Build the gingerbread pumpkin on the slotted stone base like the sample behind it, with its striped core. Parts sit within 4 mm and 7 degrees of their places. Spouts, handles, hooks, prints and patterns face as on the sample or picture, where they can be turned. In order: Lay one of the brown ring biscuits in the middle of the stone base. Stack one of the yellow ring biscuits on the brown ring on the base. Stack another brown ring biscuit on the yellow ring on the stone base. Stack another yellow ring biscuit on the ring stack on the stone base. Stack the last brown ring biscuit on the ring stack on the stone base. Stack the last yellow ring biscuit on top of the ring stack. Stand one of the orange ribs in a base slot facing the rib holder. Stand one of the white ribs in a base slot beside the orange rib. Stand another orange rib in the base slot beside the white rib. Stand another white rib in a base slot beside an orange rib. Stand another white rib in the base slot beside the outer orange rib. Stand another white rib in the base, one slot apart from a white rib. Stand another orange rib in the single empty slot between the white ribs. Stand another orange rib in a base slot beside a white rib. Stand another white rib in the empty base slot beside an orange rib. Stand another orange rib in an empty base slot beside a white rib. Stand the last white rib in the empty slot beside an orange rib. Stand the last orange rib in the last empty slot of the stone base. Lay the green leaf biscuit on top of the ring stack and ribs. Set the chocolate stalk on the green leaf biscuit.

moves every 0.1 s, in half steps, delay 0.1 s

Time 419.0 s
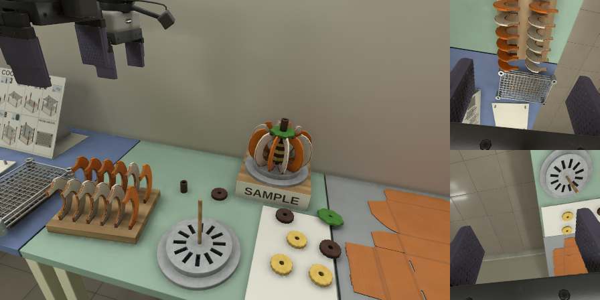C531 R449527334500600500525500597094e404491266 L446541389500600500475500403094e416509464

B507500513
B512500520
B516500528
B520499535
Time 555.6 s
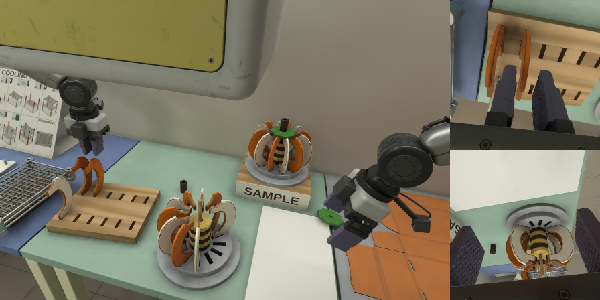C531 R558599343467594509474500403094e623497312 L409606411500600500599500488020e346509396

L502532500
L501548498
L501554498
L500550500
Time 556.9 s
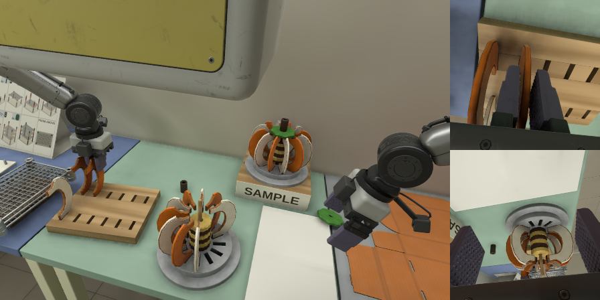C531 R558599343467594509474500403094e623497312 L409620411500600500599500487010e351518397

hold
hold
hold
L500478500
L500452500e484470502
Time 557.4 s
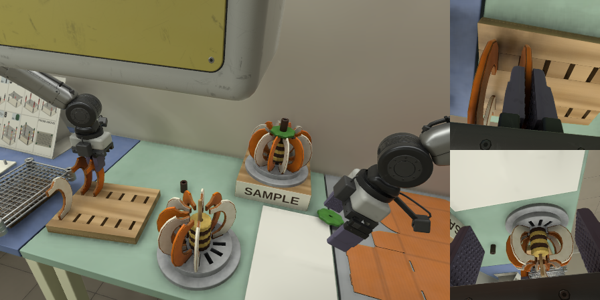C531 R558599343467594509474500403094e623497312 L409620411500600500599500487006e351518397

L507420496500506500500
L521406484500518500500
L552416460500542500500
L582440440500564500500
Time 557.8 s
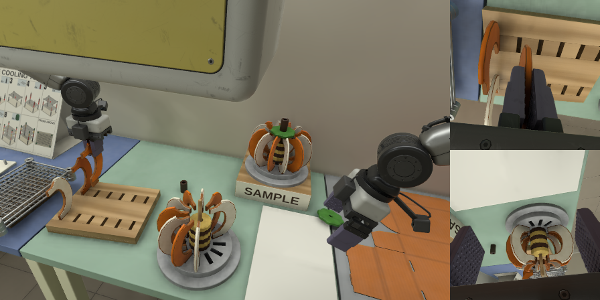C531 R558599343467594509474500403094e623497312 L412604409500600500598500479006e347510397

L601456427500576500500e551526545
L603460425500580500500
L601458425500580500500
L601460425498580500500
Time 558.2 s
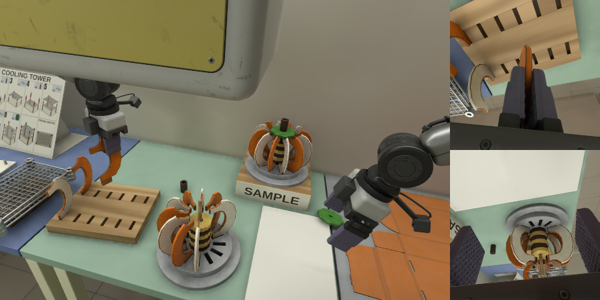C531 R558599343467594509474500403094e623497312 L431594395500600501573501432006e355514404

L601460425498578500500e613540562
L599460426500578500500e631536562
L599458426500578500500
L599458426500580500500
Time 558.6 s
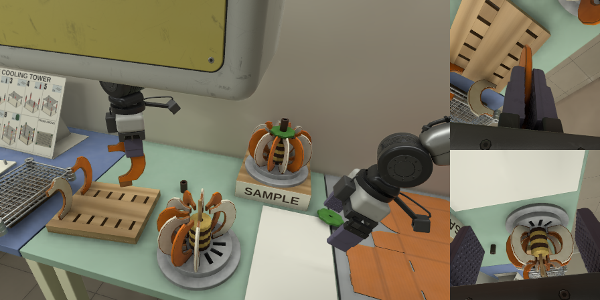C531 R558599343467594509474500403094e623497312 L454585377500600501519501402006e385524419

L599460426498580500500
L599460426498578500500e680508525
L601460425500578500500
L601462427500578500500
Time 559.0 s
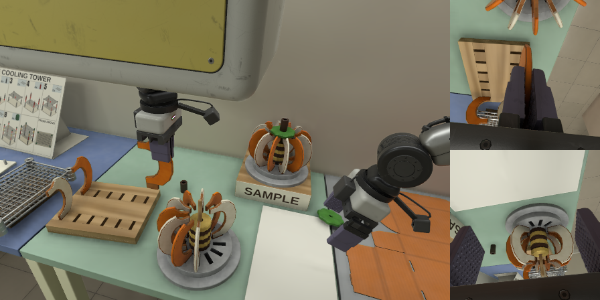C531 R558599343467594509474500403094e623497312 L472578364499600500470500405006e412527423

L601472425500580500500
L599492426498578500500
L585536435498568499500
L565578448500552498500
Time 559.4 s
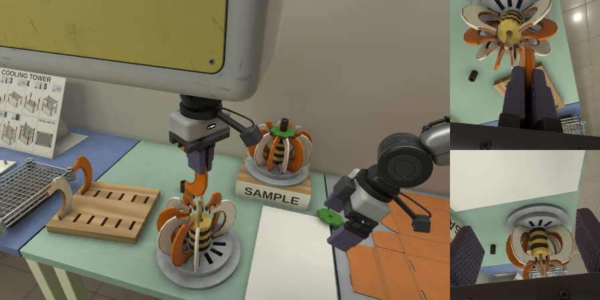C531 R558599343467594509474500403094e623497312 L492574349499600500424500435006e447524420

L536610470500530498500
L515624488500514500500
L502626500
L500618500e462566462
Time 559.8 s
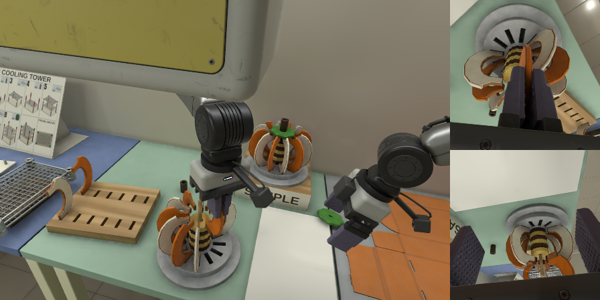C531 R558599343467594509474500403094e623497312 L499596343499600501413500451006e456531411

L498592500500498498500e461558467
L496564501
L499532502
hold
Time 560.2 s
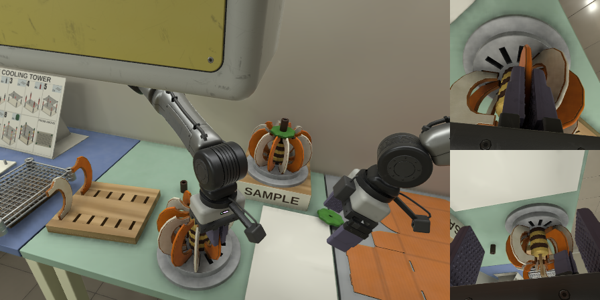C531 R558599343467594509474500403094e623497312 L499614343500600500413500451006e451542404

hold
hold
L500506500
L500514500
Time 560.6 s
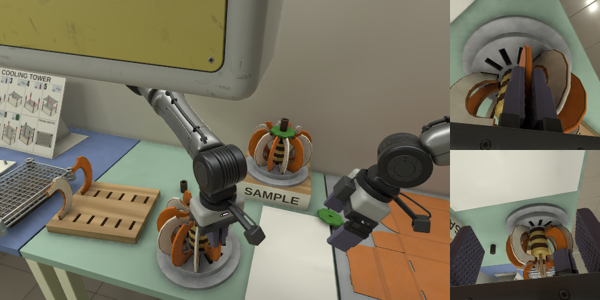C531 R558599343467594509474500403094e623497312 L499614343500600500413500451006e450542404

L500518500
L500518500
L500518500e492512492
L500518500e487516489
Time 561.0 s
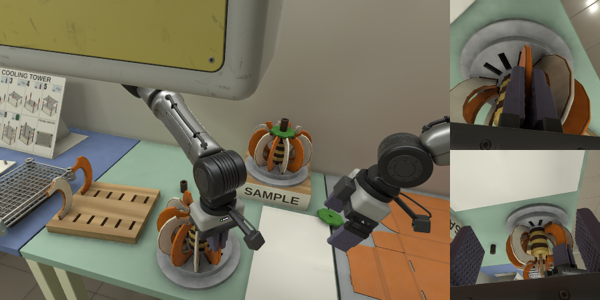C531 R558599343467594509474500403094e623497312 L499617343500600500413500451006e450543403

L500512500e490512492
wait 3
L500498500500500500510
L500498500500500500508
hold
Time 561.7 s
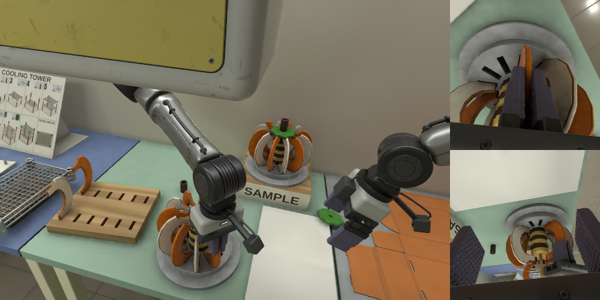C531 R558599343467594509474500403094e623497312 L499619343500600500413500451006e448545401

hold
hold
hold
hold
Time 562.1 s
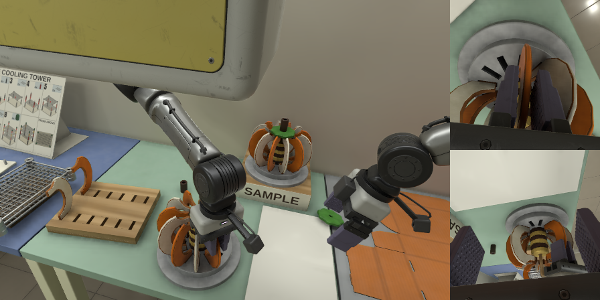C531 R558599343467594509474500403094e623497312 L499619343500600500413500451015e448545401

hold
hold
hold
L500480500
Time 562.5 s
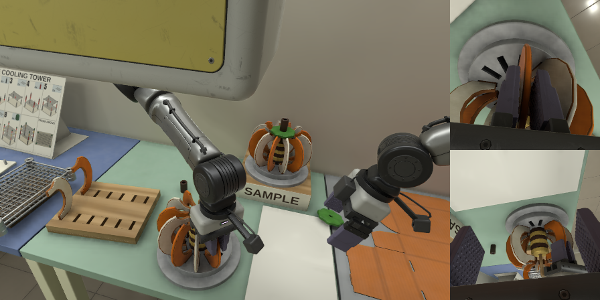C531 R558599343467594509474500403094e623497312 L499619343500600500413500451014e448545401

L500456500
L499422502
L493404504500494500500
L459416517500472500500
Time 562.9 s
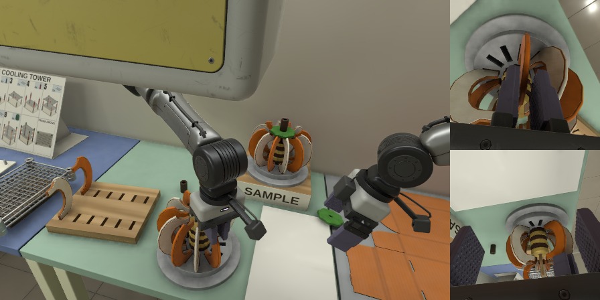C531 R558599343467594509474500403094e623497312 L499605344500600500414500449014e449541406

L422446532500446502506
L392476546499428502500
L385492550500420500500e348510520
L381500551500416500500e335504509
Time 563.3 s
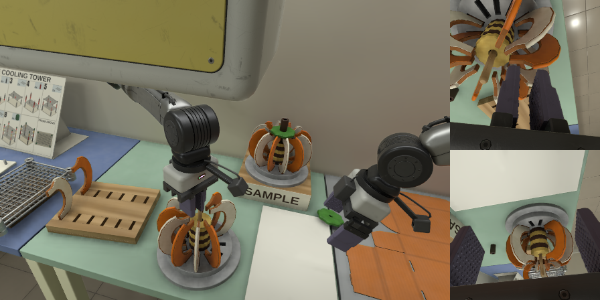C531 R558599343467594509474500403094e623497312 L483598350500600500438500421014e434541411

L380502549500416500500e330496498
L380502549500416500500
L382500548500418502500
L383500550500418502500
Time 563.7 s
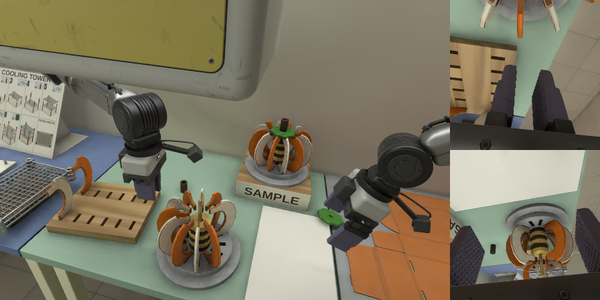C531 R558599343467594509474500403094e623497312 L456598362500600500500500400020e390539409

L383500550500418500500e338444456
L383498550500418500500e349430449
L383498550500418500500e362420442
L383500550500420500500e375412439
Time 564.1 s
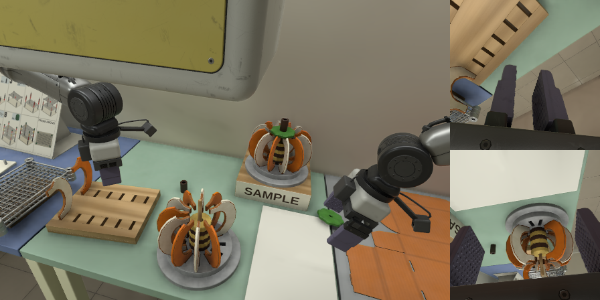C531 R558599343467594509474500403094e623497312 L435598371500600500549500413020e366530402

L382500548500418500500
L383500550500418500500
L385502550500420502500
L396516545500428502500
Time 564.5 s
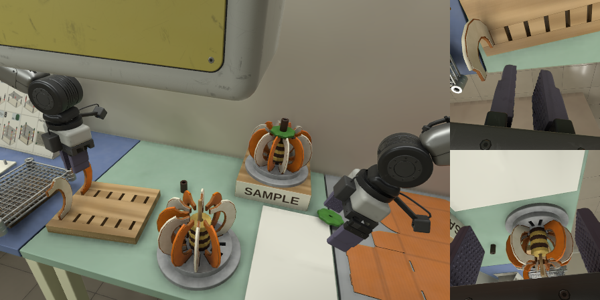C531 R558599343467594509474500403094e623497312 L411598381500600500589500454020e343512389

L415530538502440500500
L450542521502464500500
L481542507500486500500
L500528500
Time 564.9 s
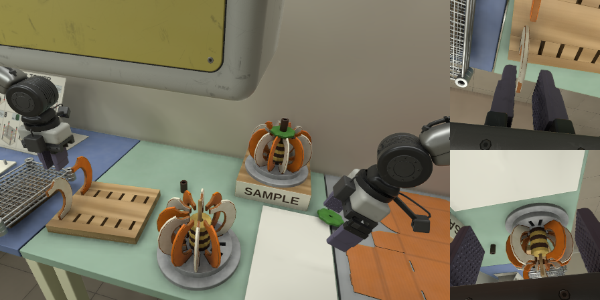C531 R558599343467594509474500403094e623497312 L396604387500600500599500488020e335502381

hold
L500502500
hold
L502502500
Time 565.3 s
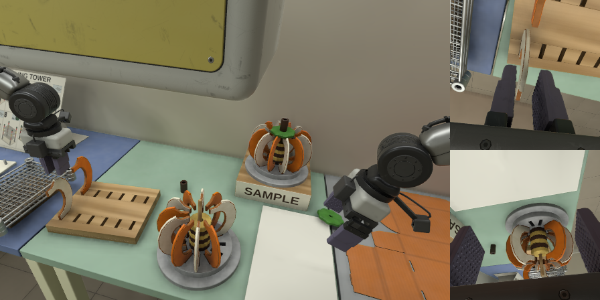C531 R558599343467594509474500403094e623497312 L396606387500600500599500488020e336505382

L500514500
L500532500
L500548500e518528516
L500552500
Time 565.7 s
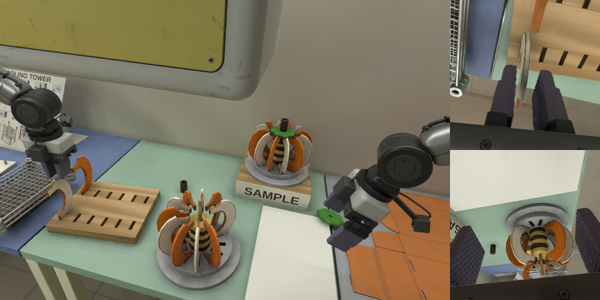C531 R558599343467594509474500403094e623497312 L396611387500600500599500488020e337507383

L500548500
L500538498
L500522500
hold
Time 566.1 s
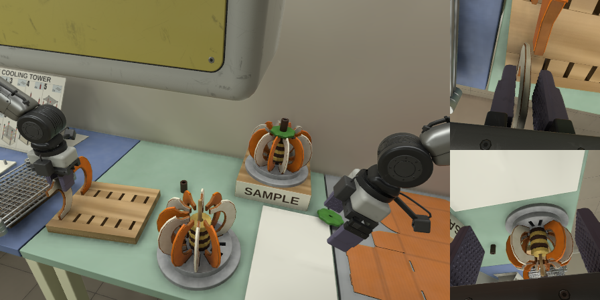C531 R558599343467594509474500403094e623497312 L396620387500600500599500488020e341513385

L500500500
L500500498500500500480
L500500500
hold
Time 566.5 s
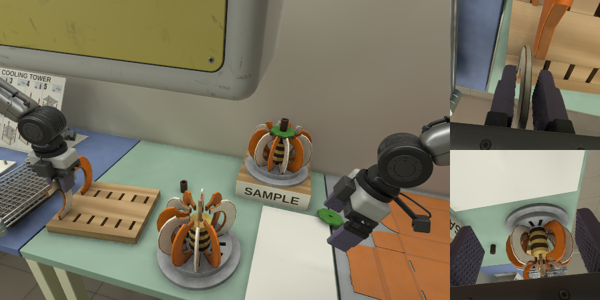C531 R558599343467594509474500403094e623497312 L396620387500600500599500488020e341513385

hold
hold
hold
hold
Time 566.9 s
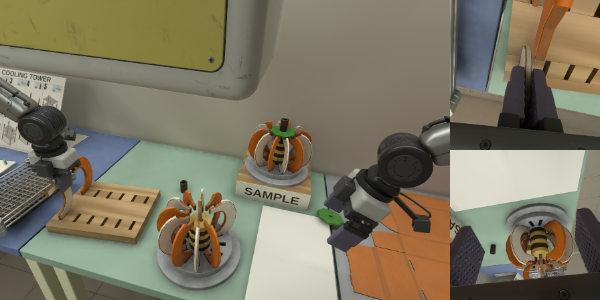C531 R558599343467594509474500403094e623497312 L396620387500600500599500488006e341513385

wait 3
L500478500
L502452500500502500500
L511420495500506500500
L529404491500514500500
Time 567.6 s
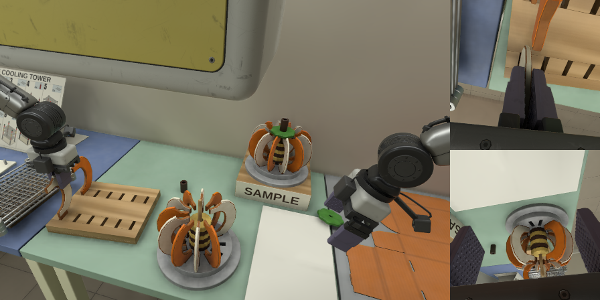C531 R558599343467594509474500403094e623497312 L396616387500600500599500488006e340511384

L564416478500534500500
L599440469500552500500e532532537
L622456461500560498500e560562557
L624460460500562500500e576572565
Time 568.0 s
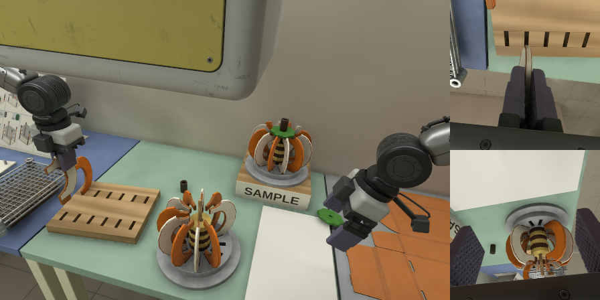C531 R558599343467594509474500403094e623497312 L408599383500600500594500467006e340508386

L622460459500562500500e593578567
L622460459500562500500e610578569
L622460461500562500500e627574569
L620460461500562500500e645564567
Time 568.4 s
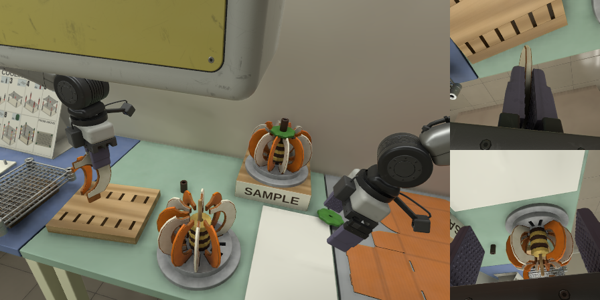C531 R558599343467594509474500403094e623497312 L433591375500600500571500430006e358524400

L620460459500562500500e658554563
L620460459500562500500
L620460459498562500500
L622458461498562500500
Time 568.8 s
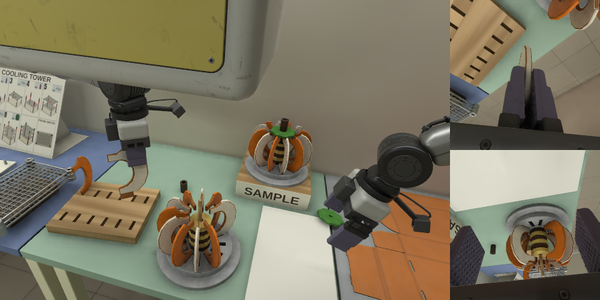C531 R558599343467594509474500403094e623497312 L457583367500600501534501406006e390535412

L622458461500562500500
L622460461500562498500e672484510
L622472459500562498500e661474501
L620490461500562500500
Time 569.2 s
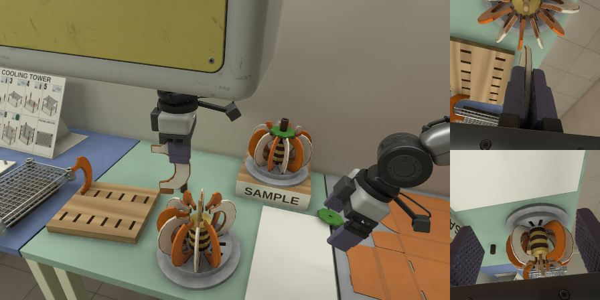C531 R558599343467594509474500403094e623497312 L482574359500600500490500400006e425536417

L604532463500554500500
L584574473500542498500
L547608484500526498500
L521624495
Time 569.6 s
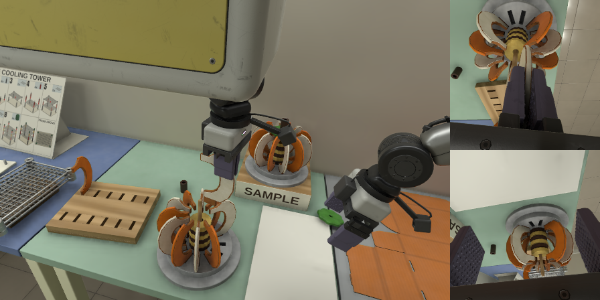C531 R558599343467594509474500403094e623497312 L504580351500600500454500411006e449534412

L504632499500502500500
L498626500
L494598501
L494566501
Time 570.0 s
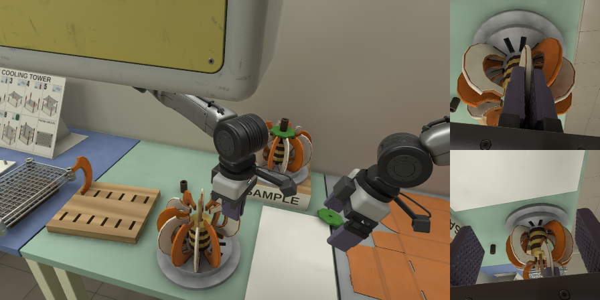C531 R558599343467594509474500403094e623497312 L507605351499600500449500414006e449542405

L498532500
hold
hold
L498500500
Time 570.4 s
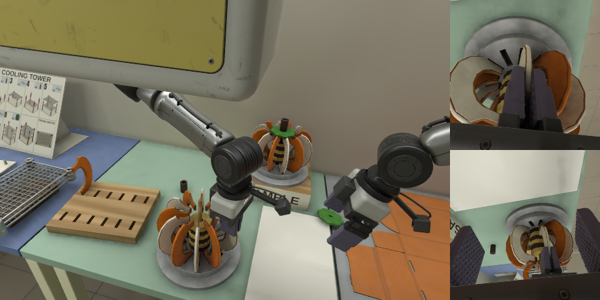C531 R558599343467594509474500403094e623497312 L507614351500600500449500414006e447545402

hold
hold
L500506500
L500514500
L500520498
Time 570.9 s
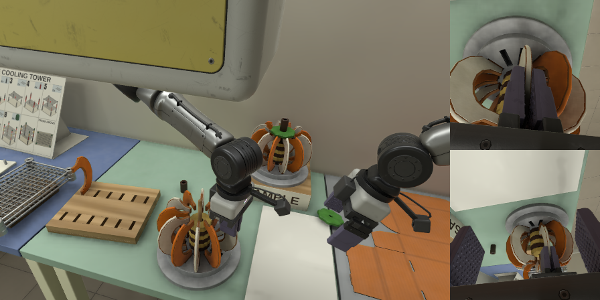C531 R558599343467594509474500403094e623497312 L507614351500600500450500414006e447545402

L500518498
L500518500e501500498
L498518500
L498512500
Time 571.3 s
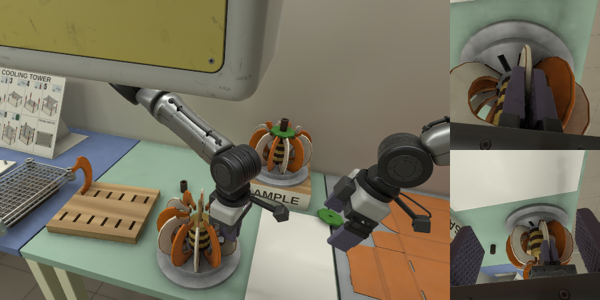C531 R558599343467594509474500403094e623497312 L507618351500600500450500414006e447546400

L498506500500500500500
hold
hold
L500500500500500500510
L500500500500500500508
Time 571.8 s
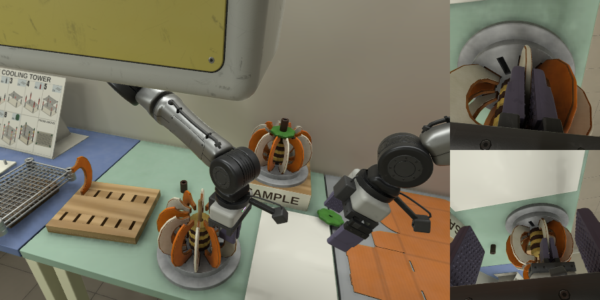C531 R558599343467594509474500403094e623497312 L507619351501600500450500414006e447547400

hold
hold
hold
hold
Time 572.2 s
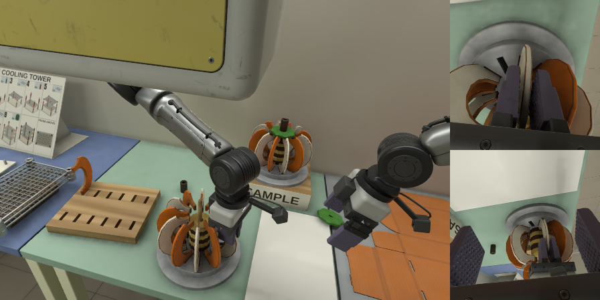C531 R558599343467594509474500403094e623497312 L507619351500600500450500414014e447547400

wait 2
L500476500
L500448500
L500412502
L495392503500498500500
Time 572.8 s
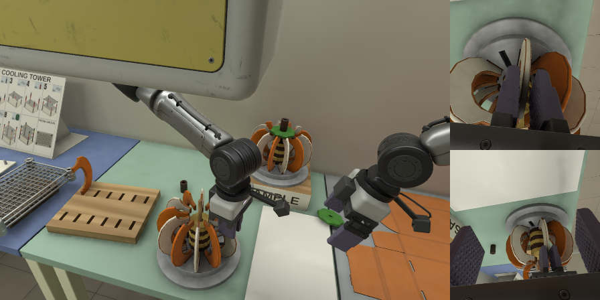C531 R558599343467594509474500403094e623497312 L507613351501600500450500414014e447545402

L466398519500482502500e474466546
L432426540499464502506
L401466558498448500500
L386496564500440500500
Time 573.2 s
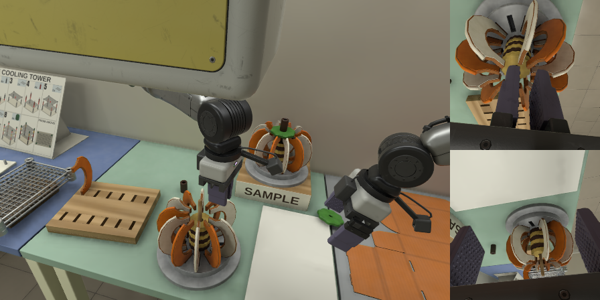C531 R558599343467594509474500403094e623497312 L498594356500600500464500407014e441539410

L380512565500436502500
L379514568500436502500e341488509
L379512570500436500500e339476501
L381512569500438500500e340468489
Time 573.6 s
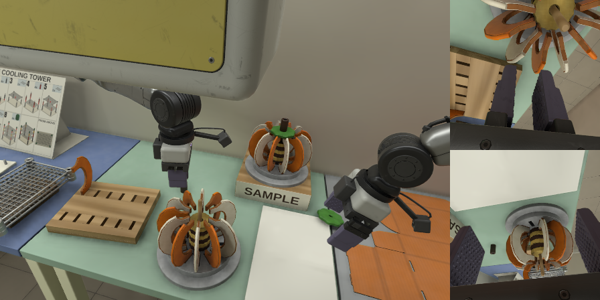C531 R558599343467594509474500403094e623497312 L474596370500600500508500400020e410539414

L381512567500438500500e345460475
L381512569500438502500
L381512569500438502500
L383512569500438500500
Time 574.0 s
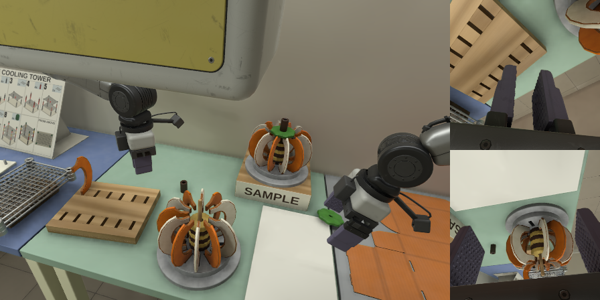C531 R558599343467594509474500403094e623497312 L446598386500600500555500416020e372528408

L383512567500436500500
L381510567500436500500e401432451
L381510569500438500500e416432453
L383510569500438500500e429436456
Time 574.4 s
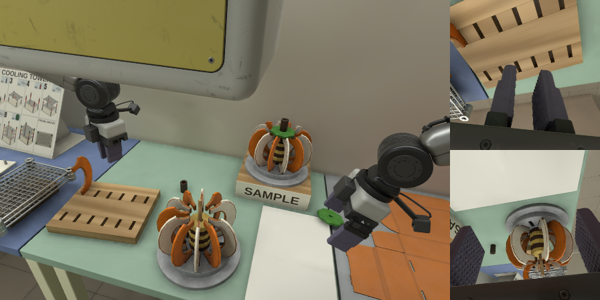C531 R558599343467594509474500403094e623497312 L422601399500600500586500448020e351515398

L385512566500438502500
L394512562502444501500
L424520544502460500500
L458528523500478500500
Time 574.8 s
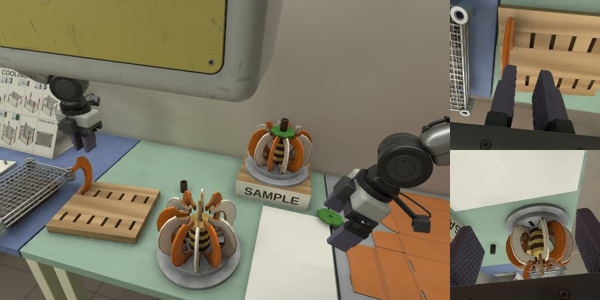C531 R558599343467594509474500403094e623497312 L401603412500600500599500485020e341506390

L487522507
hold
hold
hold
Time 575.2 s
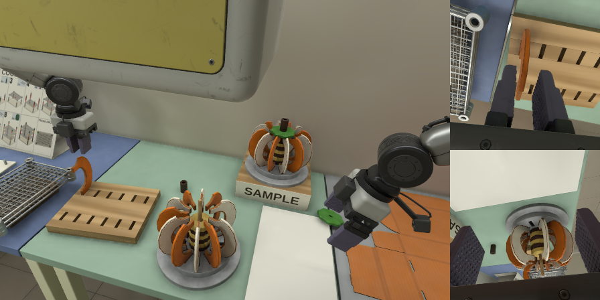C531 R558599343467594509474500403094e623497312 L399606413500600500599500488020e341507390

L502516500
L500534500
L502548500
L500552498
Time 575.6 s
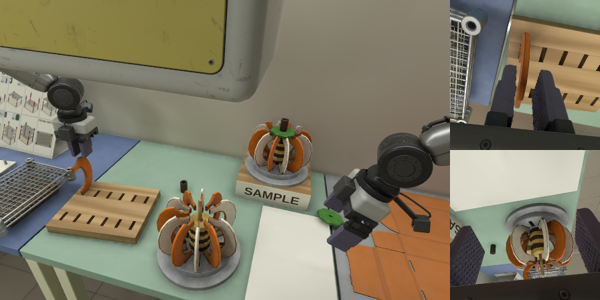C531 R558599343467594509474500403094e623497312 L399611413500600500599500488020e343509391

L500550500
L500540498
L500522500
hold
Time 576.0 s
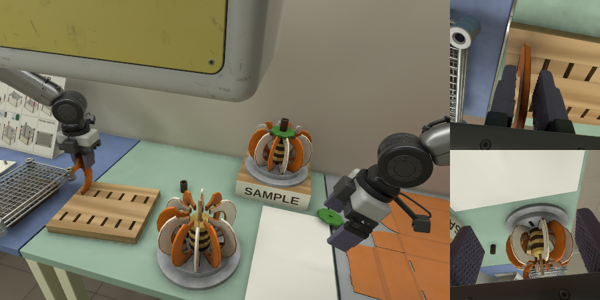C531 R558599343467594509474500403094e623497312 L399620412500600500599500488020e346515392

hold
L500498500500500500480
hold
hold
hold
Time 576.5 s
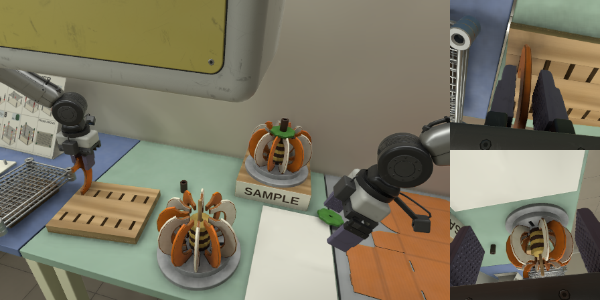C531 R558599343467594509474500403094e623497312 L399620412500600500599500488018e346515392

hold
hold
hold
hold
L500480500
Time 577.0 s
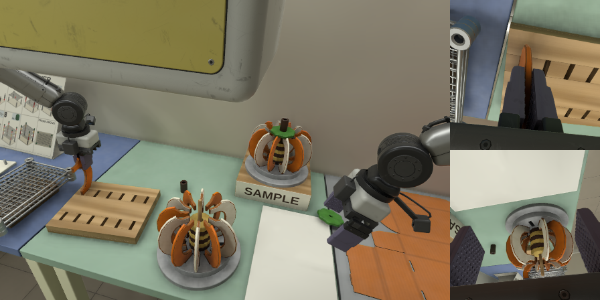C531 R558599343467594509474500403094e623497312 L399620412500600500599500488006e346515392

L500454500e485470498
L502418500e473450492
L510398498500504500500e468442487
L539402482500516498500e482462494
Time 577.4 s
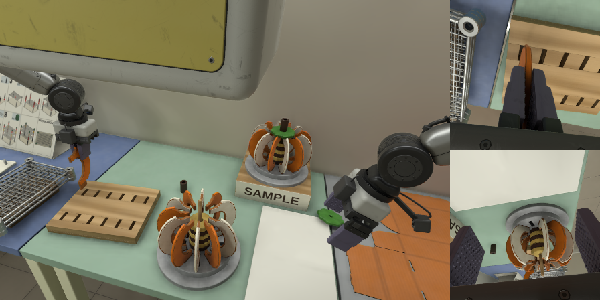C531 R558599343467594509474500403094e623497312 L400608412500600500599500488006e343509391

L572422465500528500500e503490512
L602444454500538500500e529520534
L613458449500542500500
L614466446500544500500
